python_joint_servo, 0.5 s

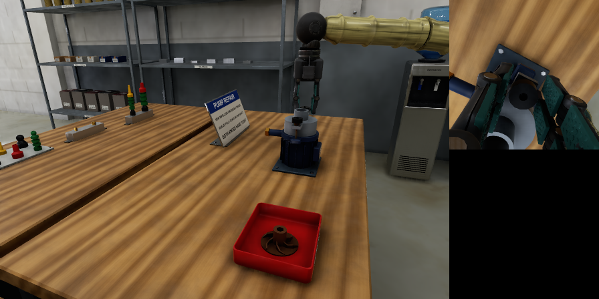R joints 139 59 53 97 -67 -94 -77, 706 -444 176, 0 -1 -100, -96 -29 0, 36. Torso joints 425. Camera 491 471 390, 46 -81 -36, -88 -48 -3
arm.servo_j([2.430, 1.035, 0.917, 1.691, -1.169, -1.648, -1.337])
arm.gripper.move(0.036)
torso.move(0.425)

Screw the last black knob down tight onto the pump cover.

arm.servo_j([2.370, 1.059, 1.004, 1.697, -1.205, -1.676, -2.330])
torso.move(0.427)
